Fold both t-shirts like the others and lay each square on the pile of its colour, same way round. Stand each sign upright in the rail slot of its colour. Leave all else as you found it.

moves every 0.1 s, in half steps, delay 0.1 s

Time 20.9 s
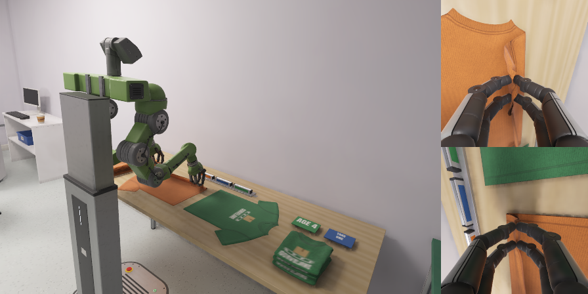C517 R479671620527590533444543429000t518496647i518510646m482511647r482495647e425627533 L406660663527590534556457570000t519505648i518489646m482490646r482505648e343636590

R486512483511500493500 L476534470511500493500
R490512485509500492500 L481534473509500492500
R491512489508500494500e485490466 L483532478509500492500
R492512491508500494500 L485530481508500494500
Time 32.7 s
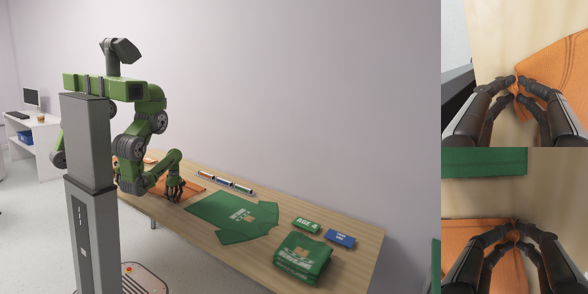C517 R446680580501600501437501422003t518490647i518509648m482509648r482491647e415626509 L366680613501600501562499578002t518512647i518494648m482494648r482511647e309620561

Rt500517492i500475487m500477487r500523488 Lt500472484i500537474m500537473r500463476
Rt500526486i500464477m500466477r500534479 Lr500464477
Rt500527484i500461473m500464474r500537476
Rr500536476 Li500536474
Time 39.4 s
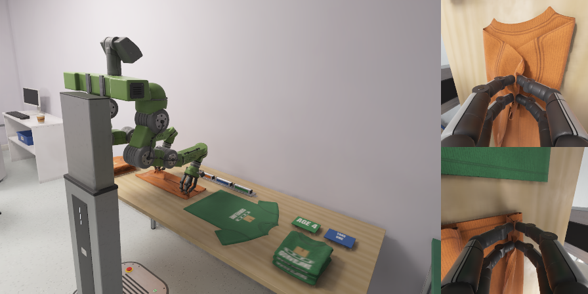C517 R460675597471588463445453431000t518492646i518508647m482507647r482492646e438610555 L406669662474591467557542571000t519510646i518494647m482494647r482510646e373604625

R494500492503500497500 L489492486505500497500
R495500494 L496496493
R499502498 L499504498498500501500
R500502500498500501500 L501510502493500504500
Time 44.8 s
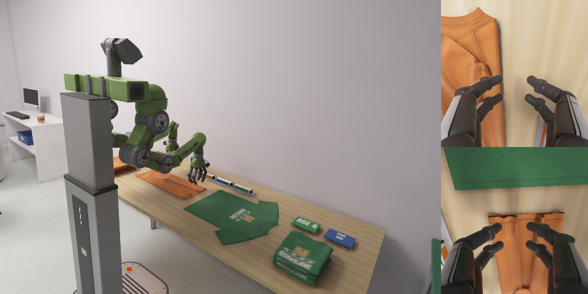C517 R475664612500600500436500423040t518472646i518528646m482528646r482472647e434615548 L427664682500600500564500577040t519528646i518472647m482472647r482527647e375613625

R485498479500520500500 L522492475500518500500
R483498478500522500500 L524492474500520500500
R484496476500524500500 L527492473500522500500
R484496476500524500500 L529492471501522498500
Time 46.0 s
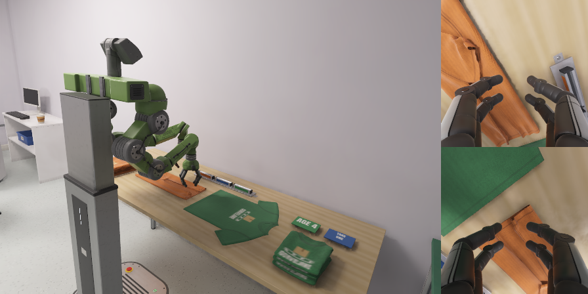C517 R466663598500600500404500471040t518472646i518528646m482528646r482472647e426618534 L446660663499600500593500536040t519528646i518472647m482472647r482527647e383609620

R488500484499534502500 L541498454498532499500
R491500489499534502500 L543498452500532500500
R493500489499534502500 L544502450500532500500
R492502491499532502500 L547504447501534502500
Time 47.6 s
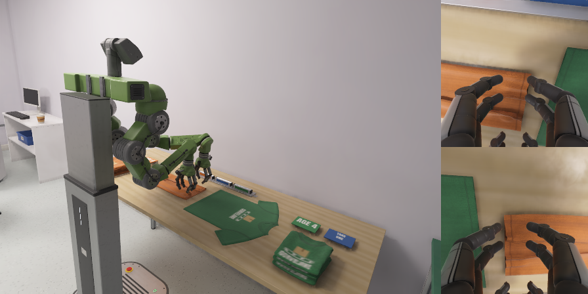C517 R461669593494600504418493557040t518472646i518528646m482528646r482472647e422627529 L481668624494600505584508446040t519528646i518472647m482472647r482527647e409601608

R498518501501504502500 L506520487499508502500
R498518499501504502500 L505520491499508502500
R498516499501504502500 L504516493500506500500
R496516499500504500500 L501516496502506501500
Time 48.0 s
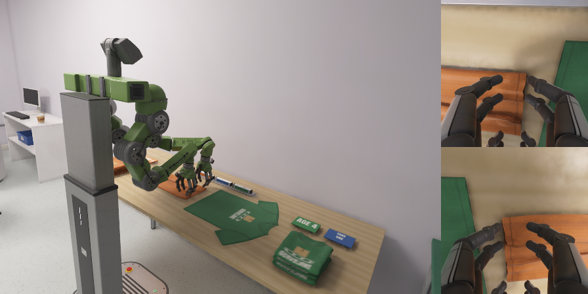C517 R461672593492600505421490560040t518472646i518528646m482528646r482472647e422629529 L483672622492600505580510441040t519528646i518472647m482472647r482527647e412601607

R496514499500504500500 L499514498
R498508499 L496508499500502500500
hold
L498498499
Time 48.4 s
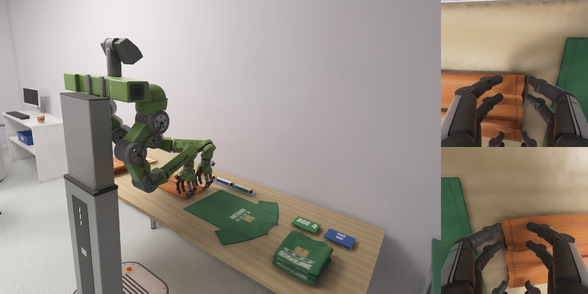C517 R461676593492599506422490562040t518472646i518528646m482528646r482472647e421630528 L483675621492599506578510438040t519528646i518472647m482472647r482527647e413602606

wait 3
R496498501
L496498499
R496498499
R496498499
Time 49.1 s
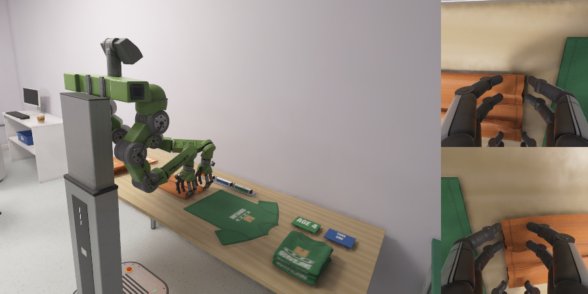C517 R460675593492599506422490562040t518472646i518528646m482528646r482472647e421630528 L483675621492599506578510438040t519528646i518472647m482472647r482527647e413602606

hold
hold
R498504499 L496504499
R501510498 L497508497
R502514499 L497514497
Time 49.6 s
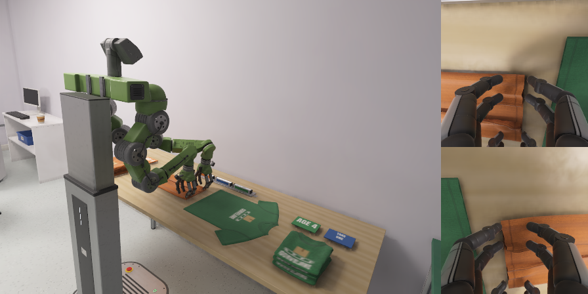C517 R460676593492599506422490562040t518472646i518528646m482528646r482472647e421630528 L483676621492599506578510438040t519528646i518472647m482472647r482527647e413602606

R501514496 L497514497
R501514496 L497514497
R501512498 L497510495
L499506498
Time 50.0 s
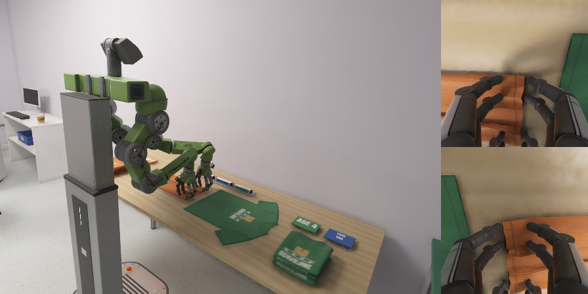C517 R461679592492599506422490562040t518472646i518528646m482528646r482472647e421631528 L483679620491599506578510438040t519528646i518472647m482472647r482527647e413603606

R498502499 L498502499
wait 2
R498500499
Lr500501500
R498502499t500505500i500496500m500495500r500504500 Lt500495500i500505500m500505500r500495500
R496504501 L496502501
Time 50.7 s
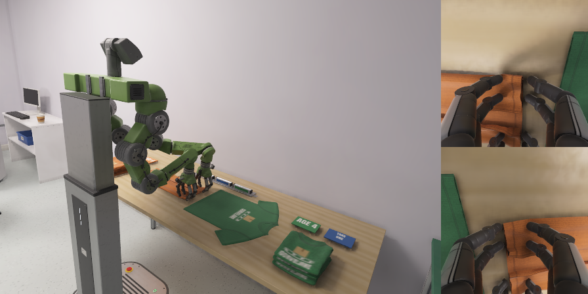C517 R461680592492599506422490562040t518472646i518528646m482528646r482472646e421632528 L483680620492599506578510438040t519528646i518472647m482472647r482527647e413603606

R493506502i500496500m500495500r500504500 L493504502i500505500m500505500r500495500
R493504504t500505500i500496500m500495500r500504500 L493502504t500495500i500505500m500505500r500495500
R491504503i500496500m500495500r500504500 L493502504i500505500m500505500r500495500
R493504504t500504500i500496500m500495500r500504500 L493502504t500496500i500505500m500505500r500495500
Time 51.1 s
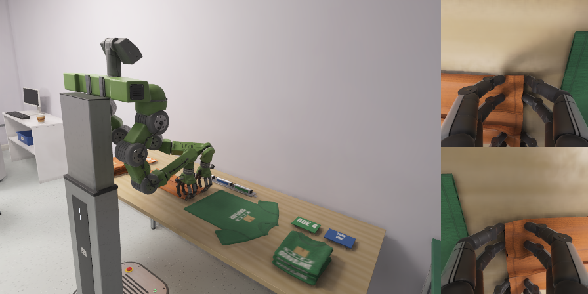C517 R461680592492600506422490562031t518477646i518524646m482523647r482476646e421632528 L482680620492599506578510438029t519523646i518477647m482477647r482523647e412604606

R493504502t500504500i500496500m500495500 L493502504t500496500i500505500m500505500r500495500
R491504502t500504500i500496500m500495500r500504500 L491502503t500496500i500505500m500505500r500495500
R491504502t500504500i500496500m500495500 L493502504t500496500i500505500m500505500r500495500
R493504502t500504500i500496500m500495500r500504501 L493502504t500496500i500505500m500505500r500495500
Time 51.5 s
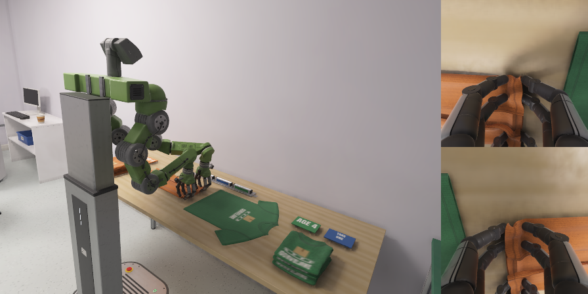C517 R460680593492599506422490562021t518482646i518520646m482518647r482479646e421632528 L481680621492599506578510438019t519517646i518483647m482482647r482517647e411604606

R493504502t500504500i500496500m500495500 L493502504t500496500i500505500m500505500r500494500
R493504502t500504500i500496500m500495500r500504500 L493502504t500496500i500505500m500505500r500494500
R493504502t500504500i500496500m500495500r500505500 L493502504t500495500i500506500m500505500r500494500
R493504502t500504500i500496500m500495500r500505500 L493502504t500495500i500506500m500505500r500493499
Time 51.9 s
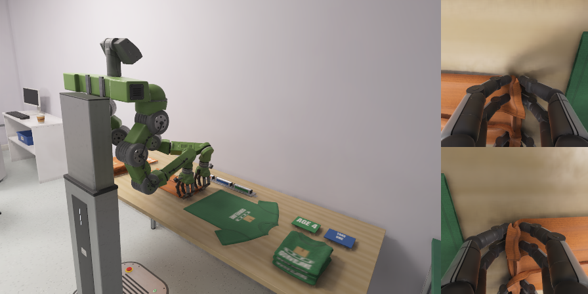C517 R459680594492599506422490562012t518487646i518515646m482514647r482482647e421632528 L481680622492599506578510438009t519513646i518488647m482486647r482512647e411605606

R493504502t500504500i500496500m500495500r500505500 L493502502t500495500i500506500m500505500r500493499
Rt500505500i500496500m500495500r500506500 Lt500495500i500507499m500506500r500493499
Rt500505500i500495500m500495500r500506500 Lt500494500i500508499m500506500r500492499
Rt500505500i500495500m500499500r500506500 Lt500493499i500503498m500502499r500497498
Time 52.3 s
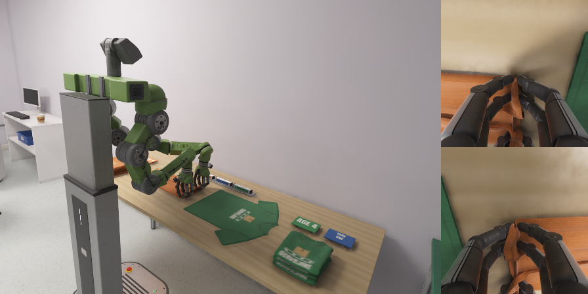C517 R458680595492599506422490562005t518491647i518512647m482510647r482486647e421632528 L480680622492599506578510438002t519509647i518491648m482489648r482510648e410605607

Rt500506499i500494499r500507499 Lt500489495i500517492m500515493r500483492
Rt500502499i500496499r500508499 Lt500479489i500531483m500529484r500469483
Ri500497499r500508499 Lt500472482i500542472m500540474r500459472
Rr500508499
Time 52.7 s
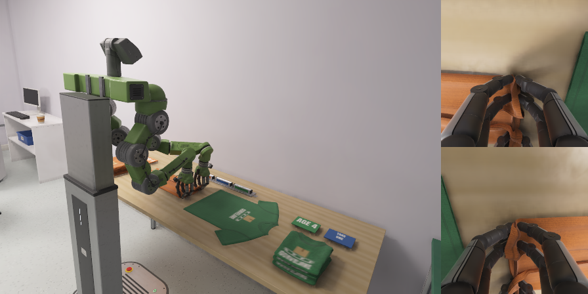C517 R458680595492599507422490562003t518492648i518512648m482511647r482489648e421632528 L480680622492599506578510438000t519507648i518491648m482490647r482508648e410605607

Rt500511495i500486494m500487494r500515493 Lr500460473
Rt500521490i500472485m500473486r500527484
Rt500528483i500462475m500462476r500537474
hold
Ri500463476m500464477
hold
R496502499 L496500501
R494494498 L495492503
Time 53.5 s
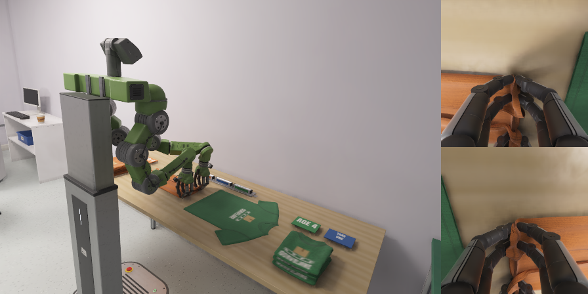C517 R458680595492599506422489562001t518494647i518510647m482510646r482492647e421632528 L480680622492599506578510438000t519507648i518491648m482491647r482508648e410605607

R494484500 L495482503498500499500m500538475
R491474502499500498500 L493474502
R491468503499500496500 L493468504499500498500
R490464505 L490464505497500497500
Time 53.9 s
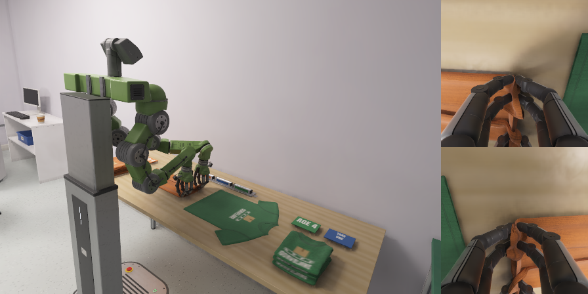C517 R458677595492600506422490562000t518494647i518510647m482510646r482492647e422631528 L479677623492600505578509438000t519507648i518491648m482491647r482508648e409605607

R488462507499500498500 L489462507
R487462509499500496500 L487462509496500499500
R487462509499500496500e507492506 L486460511
R485460510499500496500e507488506 L484460512496500501500
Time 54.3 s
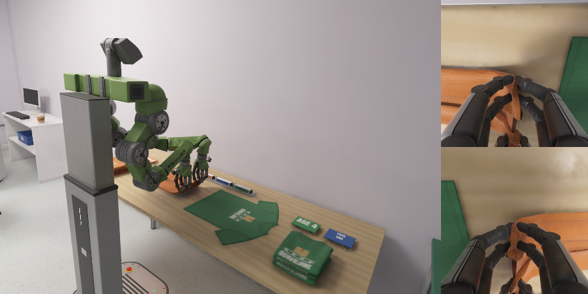C517 R456669596495600506422493562000t518494647i518510647m482510646r482492647e423629528 L478669624494600503578507438000t519507648i518491648m482491647r482508648e406603608

R481460513499500496500 L484460512494500500500
R477462514499500496500 L481462513494500498500
R477464514499500496500 L478464517496500499500
R476464516500500494500 L476462516496500499500
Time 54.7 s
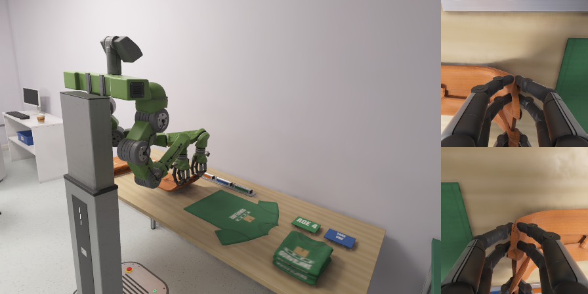C517 R453661599498600505422495562000t518494647i518510647m482510646r482492647e424626530 L475661627495600499578504438000t519507648i518491648m482491647r482508648e403599609

R476466516 L476466516494500500500
R476468516501500496500 L478470517
R479472515501500496500 L481472515496500501500
R480478513 L481476513
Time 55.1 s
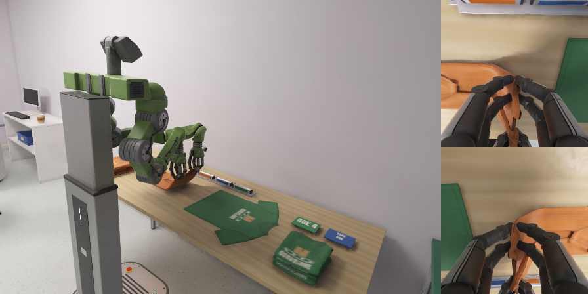C517 R448654602502600505422498562000t518494647i518510647m482510646r482492647e426622531 L470654630496600496578501438000t519507648i518491648m482491647r482508648e399597611

R483484509499500498500 L485482510498500499500
R491490503 L490490505
hold
hold
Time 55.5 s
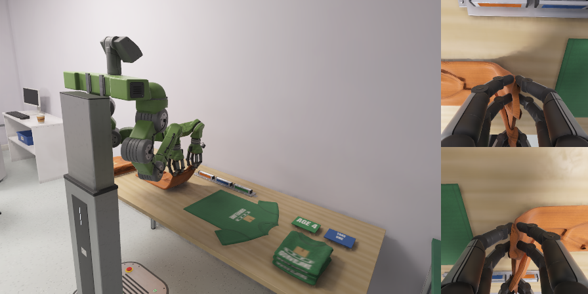C517 R445650604504600505422500562000t518494647i518510647m482510646r482492647e426619533 L468650632496600494578500438000t519507648i518491648m482491647r482508648e397595612

hold
hold
hold
B500505500
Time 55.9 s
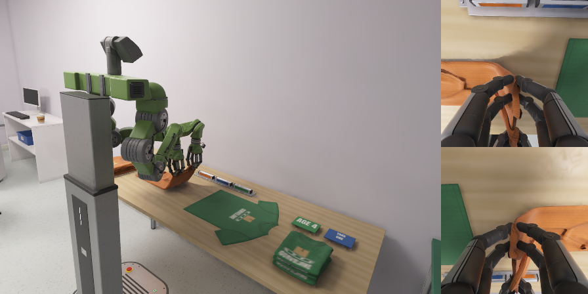C517 R445650604504600505422500562000t518494647i518510647m482510646r482492647e426619533 L468650632496600495578500438000t519507648i518491648m482491647r482508648e397595612

B501514500
B501526499
B501537499
B501547499
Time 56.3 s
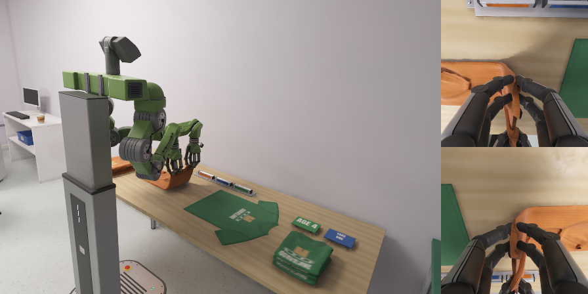C517 R441650608503600505422499563000t518494647i518510647m482510646r482492647e422619536 L463650636495600495578501438000t519507648i518491648m482491647r482508648e393595616

B502555499
R496498501 B502561499
B502564499
B502565498
